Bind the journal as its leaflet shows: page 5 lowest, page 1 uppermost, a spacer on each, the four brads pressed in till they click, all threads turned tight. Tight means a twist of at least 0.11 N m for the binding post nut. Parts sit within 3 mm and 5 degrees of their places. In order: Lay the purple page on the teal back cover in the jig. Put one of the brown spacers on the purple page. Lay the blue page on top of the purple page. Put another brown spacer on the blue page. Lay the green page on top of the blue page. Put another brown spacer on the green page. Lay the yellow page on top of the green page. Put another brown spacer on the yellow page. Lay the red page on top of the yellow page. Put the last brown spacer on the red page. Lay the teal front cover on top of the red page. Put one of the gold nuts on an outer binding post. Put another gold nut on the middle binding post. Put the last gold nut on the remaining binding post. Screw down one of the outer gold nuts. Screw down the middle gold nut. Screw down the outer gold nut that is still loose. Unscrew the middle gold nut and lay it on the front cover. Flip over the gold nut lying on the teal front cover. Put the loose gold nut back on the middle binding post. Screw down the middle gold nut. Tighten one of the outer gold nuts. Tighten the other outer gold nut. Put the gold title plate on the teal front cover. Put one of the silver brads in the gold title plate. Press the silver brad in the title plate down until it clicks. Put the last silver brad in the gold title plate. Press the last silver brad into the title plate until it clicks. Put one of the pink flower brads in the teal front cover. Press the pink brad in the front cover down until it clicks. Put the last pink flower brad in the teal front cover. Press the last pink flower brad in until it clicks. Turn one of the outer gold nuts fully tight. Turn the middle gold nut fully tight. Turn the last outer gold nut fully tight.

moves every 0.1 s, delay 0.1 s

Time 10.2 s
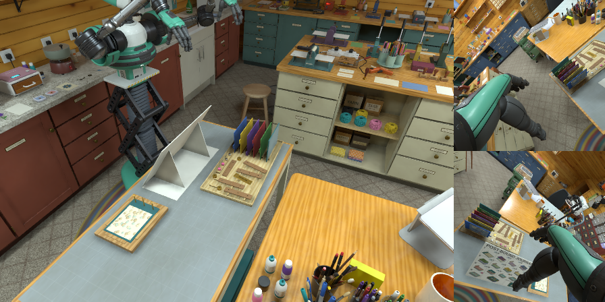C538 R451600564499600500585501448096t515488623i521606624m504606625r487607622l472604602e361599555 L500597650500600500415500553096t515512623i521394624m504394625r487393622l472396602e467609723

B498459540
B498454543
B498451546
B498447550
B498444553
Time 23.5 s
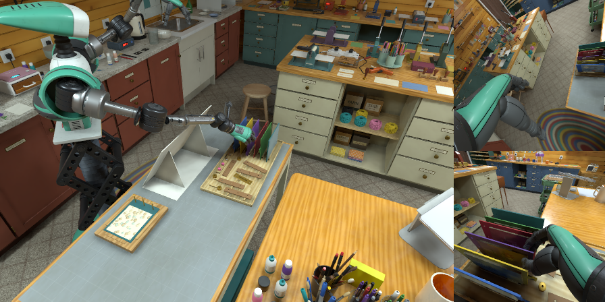C538 R528715558526582551592495461013t515533624i524561625m506561625r490540566l478539560e430648494 L439597636500600500406500467096t515512623i521394624m504394625r487393622l472396602e362609656

Rt500505500i500496500m500495500
Rt500505500i500496500m500495500
Rt500500499i500495500m500500499
Rt501512496i499496498m499494497r500500499l501500499
Rt504532485i497487494m499485492r500500497l501501498
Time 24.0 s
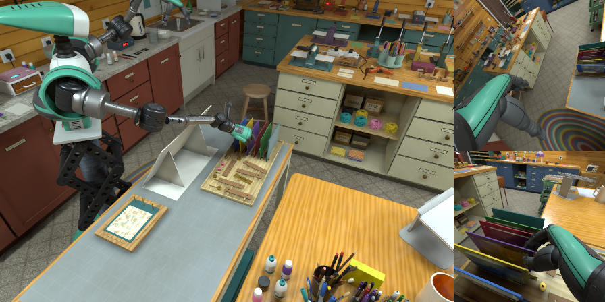C538 R528714559527582551592495460005t515537625i524556626m506556626r490540566l478539560e430648494 L439597636500600500406500467096t515512623i521394624m504394625r487393622l472396602e362609656

Rt507547470i495479488m498478486l501500497
Rt508549465i495476486m497476484r500500497l501500497
Rt508548466i494475487m496475484r500500497l501500497
Rr500500497
Rr500500497l500500498
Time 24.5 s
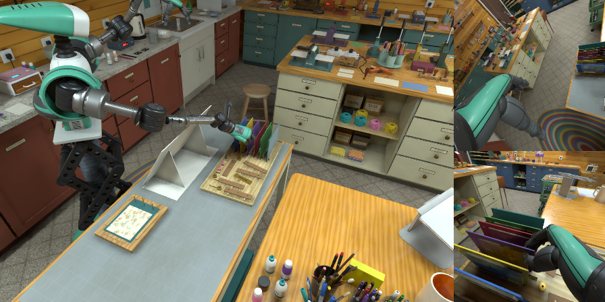C538 R528715558527582551592495460000t515540624i524556625m507555625r490540562l479539556e430648494 L439597636500600500406500467096t515512623i521394624m504394625r487393622l472396602e362609656

Ri494475486r500501497l500500498
hold
R500494501r500501497l500501498
R500481500
R500466500e506478482
R499455500r500501499l500501499e507473480
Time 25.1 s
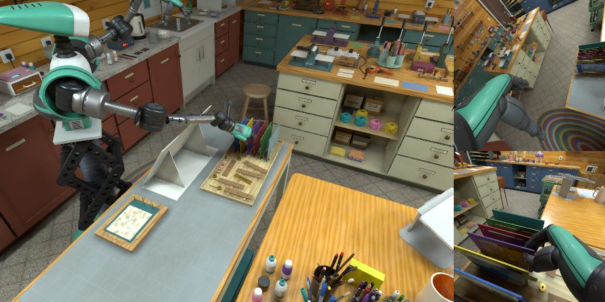C538 R528711559527582551592495460000t515540624i524556625m507555625r490541557l479540552e431646492 L439597636500600500406500467096t515512623i521394624m504394625r487393622l472396602e362609656

R499449500e505472480
R500447500e503473483
R500447500r499501499l500501499e502474486
R500447500e502474489
R499447500e501475491
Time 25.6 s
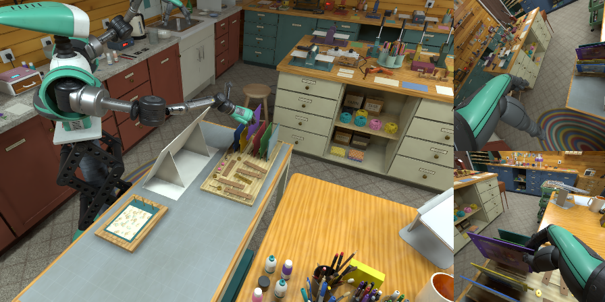C538 R528686559527582551592494460000t515540624i524556625m507555625r490542556l478541551e433634484 L439597636500600500406500467096t515512623i521394624m504394625r487393622l472396602e362609656

R499447500e501476494
R499458501e499481495
R500479500
hold
R501501500
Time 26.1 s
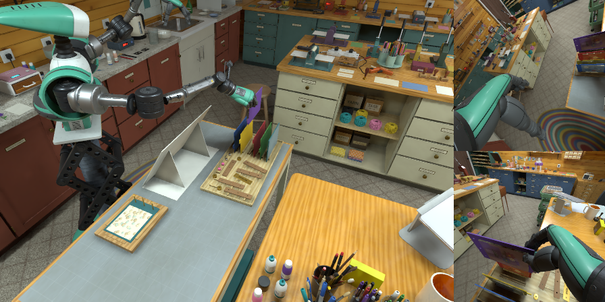C538 R528665559527582551592494461000t515540624i524556625m507555625r489542556l478542551e434625481 L439597636500600500406500467096t515512623i521394624m504394625r487393622l472396602e362609656

R500501500501500500500
hold
B498496497
B493490491
B488481484
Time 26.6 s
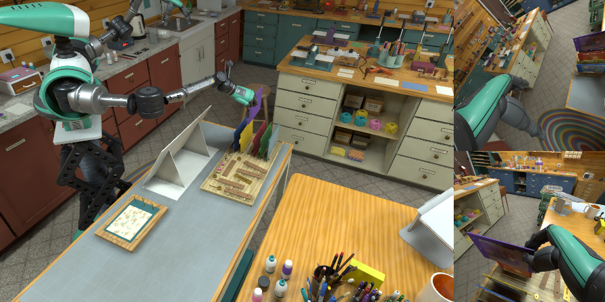C538 R528664559526582551592495461000t515540624i524556625m507555625r489542556l478542551e434625480 L439597636500600500406500467096t515512623i521394624m504394625r487393622l472396602e362609655

B483474478
B479467473
B475462468
B472458465
B471457464
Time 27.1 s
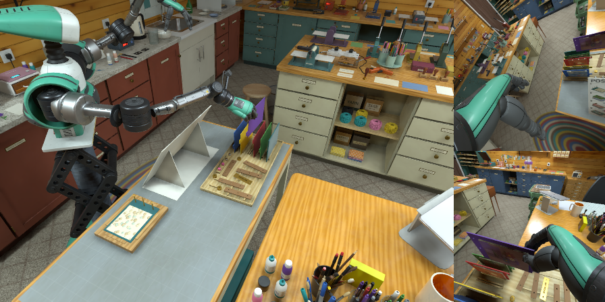C538 R526665526530582549588495453000t515540624i524556625m507555625r489542556l478542551e424625457 L444598611499600500403499475096t515512623i521394624m504394625r487393622l472396602e367609637

B471457464
B472458464
B473461466
B476464469
B480469474
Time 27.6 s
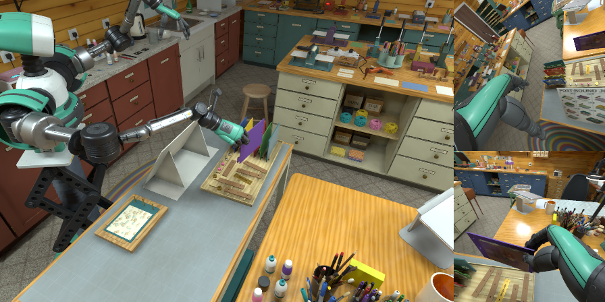C538 R516664484536582545582495444000t515540624i524556625m507555625r489542556l478542551e406623423 L443597577500600500401500486096t515512623i521394624m504394625r487393622l472396602e369610611

B485475479
B490483485
B496492492
hold
hold
